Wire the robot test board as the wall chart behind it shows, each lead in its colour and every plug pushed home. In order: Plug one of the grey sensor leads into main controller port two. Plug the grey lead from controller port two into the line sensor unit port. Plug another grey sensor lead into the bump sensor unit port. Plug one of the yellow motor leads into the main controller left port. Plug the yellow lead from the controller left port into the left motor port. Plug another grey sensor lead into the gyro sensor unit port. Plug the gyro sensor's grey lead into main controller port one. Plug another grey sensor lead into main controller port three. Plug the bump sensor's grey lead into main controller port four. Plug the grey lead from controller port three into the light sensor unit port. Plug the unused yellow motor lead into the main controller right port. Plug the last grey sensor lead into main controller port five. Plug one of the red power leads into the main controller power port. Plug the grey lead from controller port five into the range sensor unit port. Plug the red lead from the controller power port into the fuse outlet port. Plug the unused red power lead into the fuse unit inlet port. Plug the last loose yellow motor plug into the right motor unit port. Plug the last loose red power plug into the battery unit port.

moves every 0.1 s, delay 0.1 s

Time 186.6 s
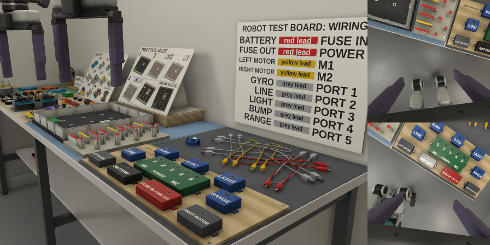C515 R451527422500600500589500453128e451478350 L388531483500600500589500454128e314476487

hold
R500497500 L500497500
R500490500e500491500 L500490500e500491500
R500482500e500482500 L500482500e500482500
R500477500e499477500 L500477500e500478500
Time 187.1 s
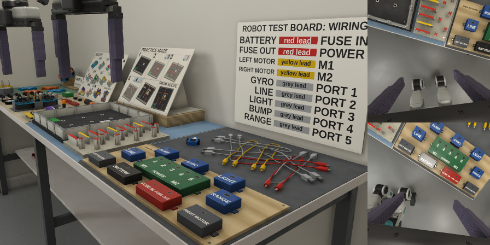C515 R451525423500600500589500454128e451476350 L388529483500600500589500454128e314474486

R500476500e499477500 L500476500e500478499
R500477500e499478500 L500477500e500478499
R500480500e500480500 L500480500e500480500
R500484500e501483499 L500484500e500482501
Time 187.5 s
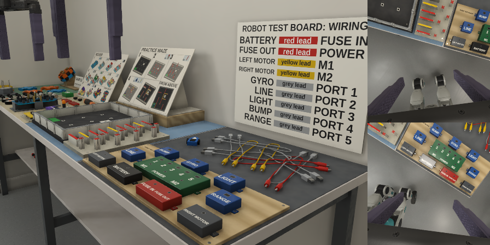C515 R451513422500600500589500454128e450466350 L388518483500600500589500454128e314464486

R500492500e502489499 L500492500e499487502
hold
hold
hold
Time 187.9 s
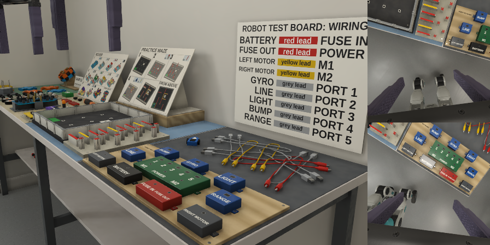C515 R451510422500600500589500453128e451461350 L388515483500600500589500454128e314458487

hold
hold
B500500495
B500500484
B500500470
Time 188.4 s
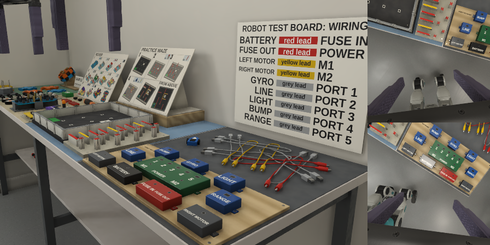C515 R451510422500600500588500453128e451461349 L389515482500600500588500453128e315459487

R501500499 L501499499 B500500457
R501500498 B500500446
L501500499 B500500438
B500500432
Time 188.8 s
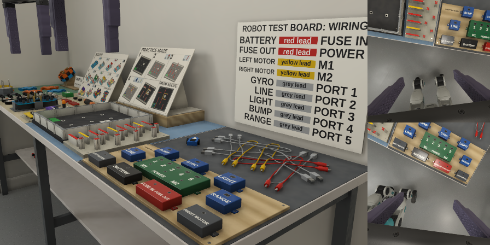C515 R454510406500600500582500442128e445461334 L400515474500600500582500443128e327459487

B500500429
B500500429
B500500432
B500500437
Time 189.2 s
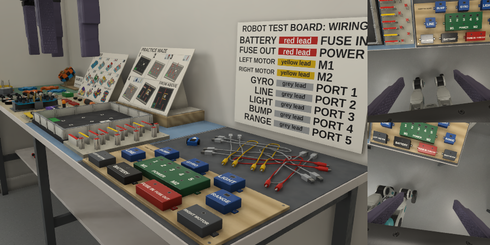C515 R455510378500600500567500426128e430461310 L416515456500600500568500426128e348459485

B500500446
B500500457
B500500470
R500500501 B500500483
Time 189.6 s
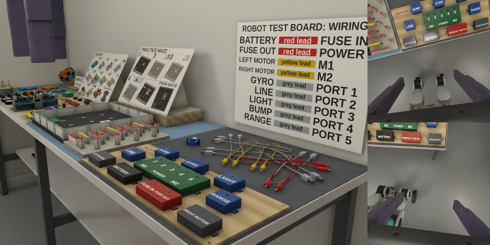C515 R451510357500600500554500416128e415462294 L426515440500600500554500416128e364459480

R500500502 L499500502 B502500495
B509500500
B521500501
B533500500
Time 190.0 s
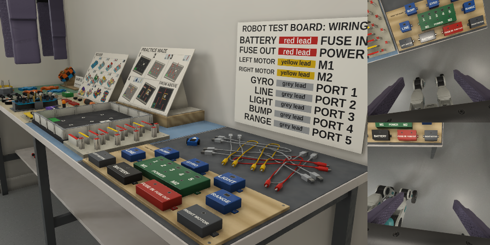C515 R451510354500600500551500414128e413461292 L428514438500600500552500414128e368459481

B542500500
B550500500
B557500500
B561500500
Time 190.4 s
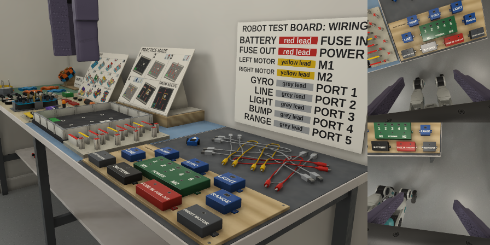C515 R466510364500600500551500414128e428461302 L444514448500600500552500414128e383459490

B564500500
B564500500
B562500500
B558500500
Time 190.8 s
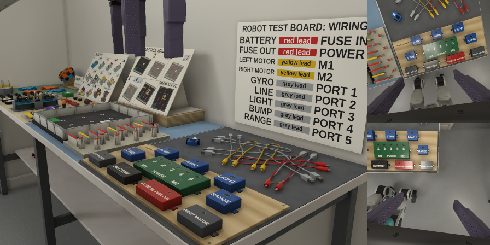C515 R491510378500600500551500414128e453461316 L468515462500600500552500414128e407459504

B552500500
B545500500
L499499499 B536500500
B525500500
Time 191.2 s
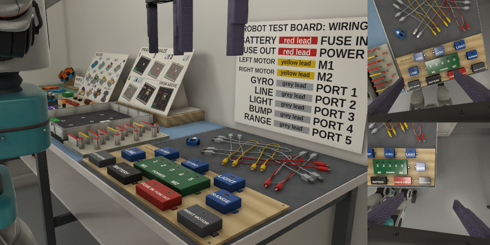C515 R509510389500600500551500414128e473461328 L487515474500600500552500414128e427459517

B514500500
B505500501
B500500507
B499500516
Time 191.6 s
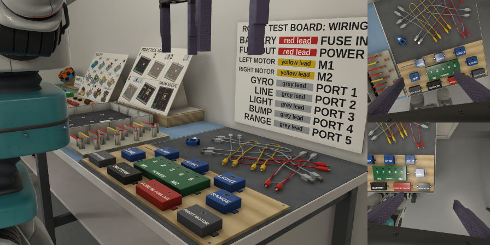C515 R518510395500600500552500414128e480461332 L495515479500600500552500415128e434459520

B500500526
B500500536
R500500501 L500500501 B500500544
R500499501 L499500501 B500500551
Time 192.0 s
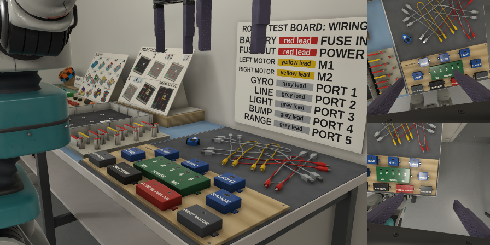C515 R519510402500600500556500417128e486461339 L492515484500600500557500418128e427459523

B501500558
R500500501 L500500501 B501500565
B500500570
B500500574
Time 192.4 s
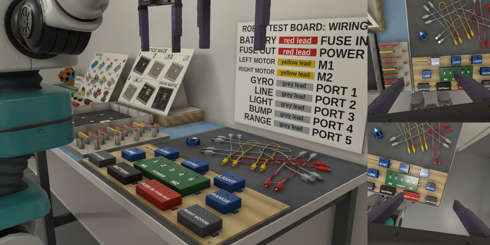C515 R523510427500600500571500430128e501461357 L480515502500600500572500430128e410459527

B500500576
R500500501 B500500578
B500500579
R500500500 B500500578
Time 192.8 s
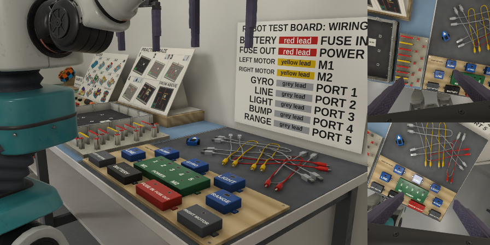C515 R520510457500600500586500449128e516460384 L461515520500600500586500449128e387459528

B500500576
B500500573
B500500569
B500500564
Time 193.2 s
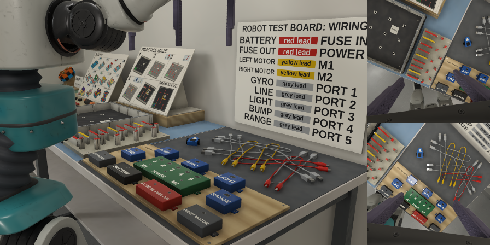C515 R512510482500600500595500468128e523460414 L440515531500600500595500468128e364459523

B500500557
B500500550
B500500542
R501500499 B500500534
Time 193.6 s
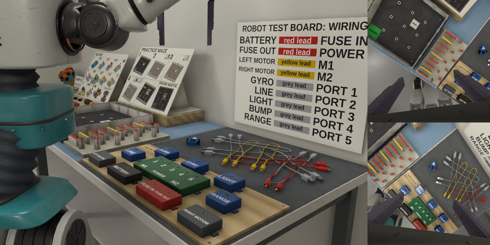C515 R499510505500600500599500488128e524460437 L419515539500600500599500489128e348459516

L501500500 B500500525
B500500515
R501500499 L501500499
hold
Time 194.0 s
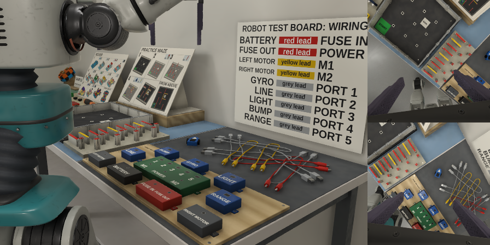C515 R492510513500600500600500496128e524461447 L410514540500600500600500497128e341459512

hold
hold
L500500501
hold
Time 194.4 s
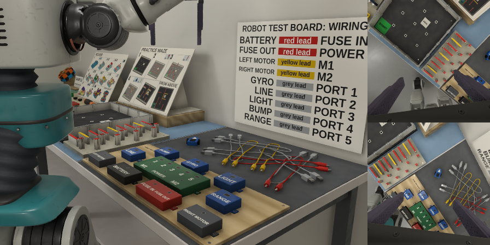C515 R493510513500600500600500496128e524461447 L410515540500600500600500497128e341459512

hold
hold
R501502501500505501489
R502504501501511501468
R505507502502519502500
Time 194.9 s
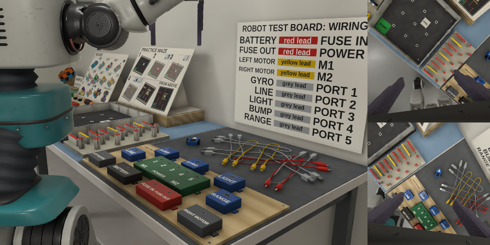C515 R493511513499600500600501491128e524461447 L410514540500600500600500497128e342459512

R507511504502528504460
R509515505502537506467
R510517506501544507465
R510518506500547508500
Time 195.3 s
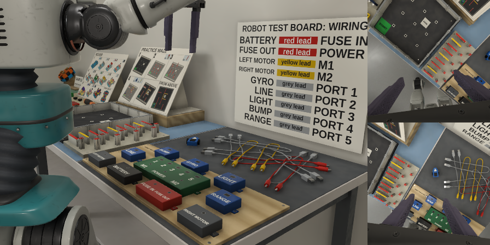C515 R496516515493600505584508446063e527466444 L410515540500600500600500497128e342459512

R511517507500547509478
R511517506499547509500
R511518506497546510489
R510516506496542510500
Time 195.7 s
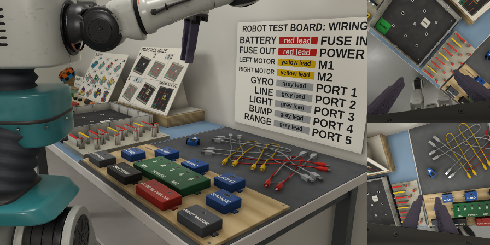C515 R501524518485598511525515404022e530476441 L410514540500600500600500497128e341459512

R509514505496538509500
R509514505496537509500e504521495
R509515506495540511500e500502487
R510516506494543513500e496485484
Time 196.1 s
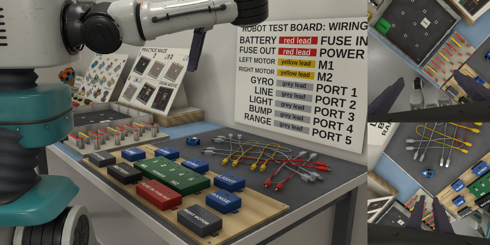C515 R505530520478596516465508407021e533487439 L410514540500600500600500497128e341459512

R511517505492544514500
R512517506491544515500
R512517506491544515500
R511517506490544516500
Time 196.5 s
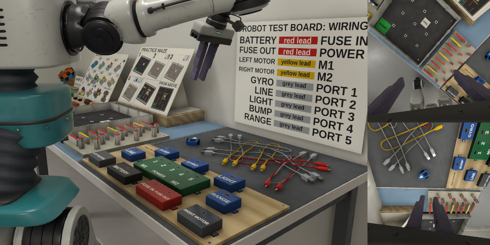C515 R510538523469593522415484450021e531481433 L410514540500600500600500497128e342459512

R511517506488543517500
R512517506487542518500
R511517506487542518500
R511517506486542518500
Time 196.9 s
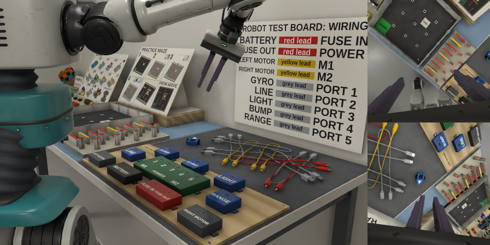C515 R515546526462588528412456517021e531479433 L410515540500600500600500497128e342459512

R511517506485541520500
R511517506484540521500
R511517507483539521500
R511517506482538521500
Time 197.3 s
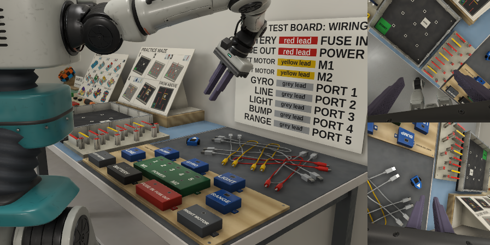C515 R520553528454582534457446573021e531479435 L410514540500600500600500497128e342459512

R511517506482538522500
R511517506481537522500
R511518506480535523500
R510520506482532521500
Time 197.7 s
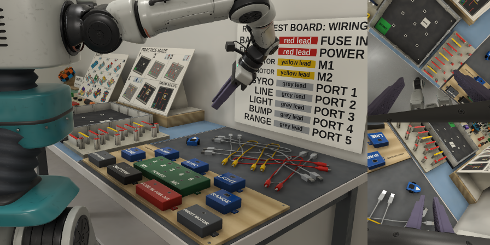C515 R524560531449577538514464592021e532484439 L410514540500600500600500497128e342459512

R508525505485526518500
R506528503488519513500
R504528501492511508500
R502522501497505504500
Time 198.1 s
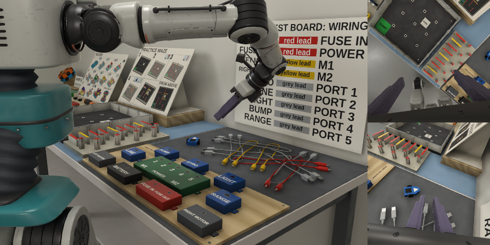C515 R528572533444571542558498581021e534495442 L410514540500600500600500497128e342459512

R501514501499502501500
R500507500
hold
R500501500
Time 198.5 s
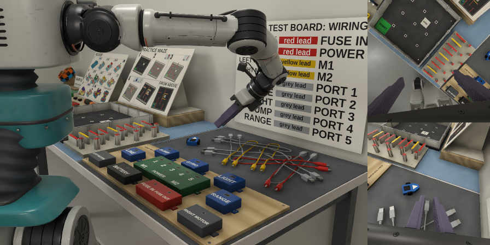C515 R529578533443571543561500580021e534501443 L410514540500600500600500497128e342459512

hold
hold
R500503500499500498500
R500507500498499497500
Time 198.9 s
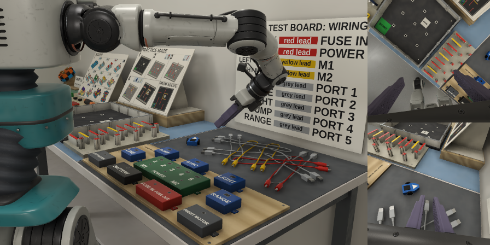C515 R529578533444571543561500580021e534502443 L410514540500600500600500497128e342459512

R500513499497499496500
R501518499497499496500
R501521499498499497500
R500521500
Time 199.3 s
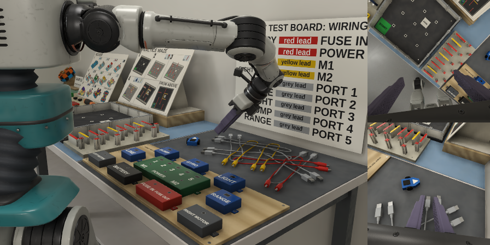C515 R529585533447576539559500581021e534505444 L410514540500600500600500497128e342459512

R500516500
R500511500
hold
R500502500
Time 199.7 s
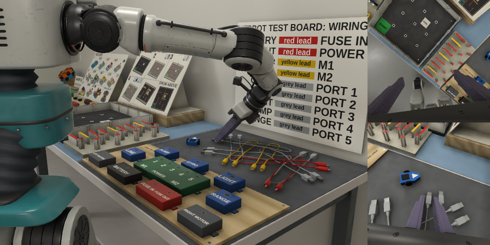C515 R529591533448576538559500581021e533510445 L410514540500600500600500497128e342459512

R500500500500500499479
hold
R500500500
hold
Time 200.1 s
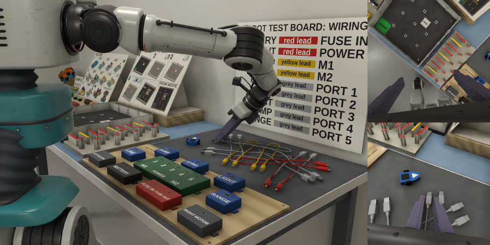C515 R529591533448577538559499581015e533510445 L410514540500600500600500497128e342459512

hold
hold
hold
hold
R500496500
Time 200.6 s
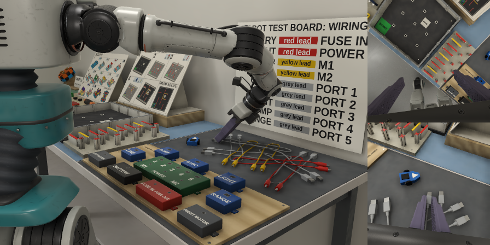C515 R529591533448577538559499581013e533510445 L410514540500600500600500497128e342459512

R500491500
R500481499500499500500
R499473498501497499500
R497469494503491497500
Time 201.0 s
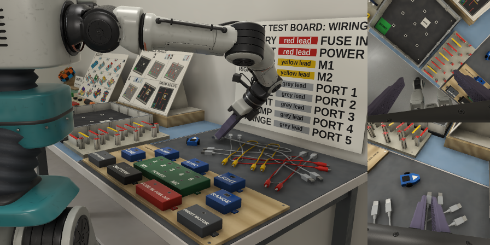C515 R529587533448577538559499581013e533507444 L410515540500600500600500497128e342459512

R493468490506483494500
R490469484510474491500
R487472479514467490500
R485480476516462490500
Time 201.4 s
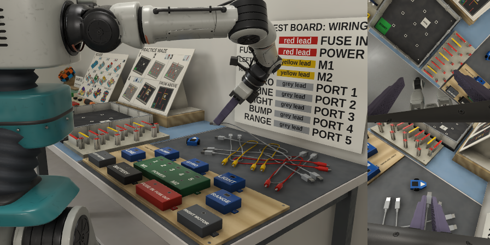C515 R526573528447578533536486592013e534494442 L410515540500600500600500497128e342459512

R485488474517459490500
R485495473518458491500
R485499474518458492500
R485500474519458494500
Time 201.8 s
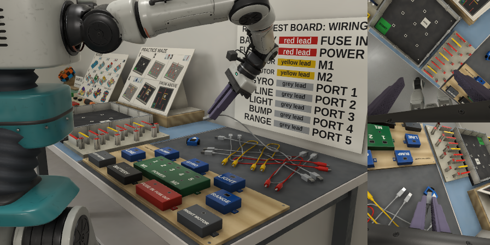C515 R520567517443580520475461588013e533485439 L410515540500600500600500497128e342459512

R485500474519457495500
R485500474519457497500
R485500474519457499500
R485500474519457501500
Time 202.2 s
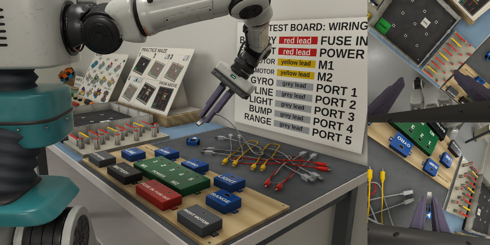C515 R513567505442581505427445540013e532482436 L410514540500600500600500497128e342459512

R485500473519457502500
R485499474520458504500
R485499474520458505500
R485499474519458507500
